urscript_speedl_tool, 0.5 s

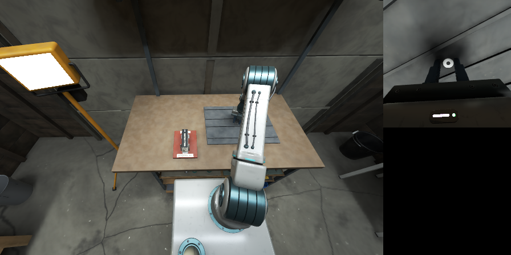R 325 775 616, 0 100 1, 93 0 -36, 29. Base. Camera 796, 0 81 59, 100 0 0

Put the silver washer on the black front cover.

speedl(in_tool([-0.002, 0.000, -0.030, 0.01, 0.00, 0.00]), a=5)
rq_move(213)
set_base([0.000, 0.000, 0.000])
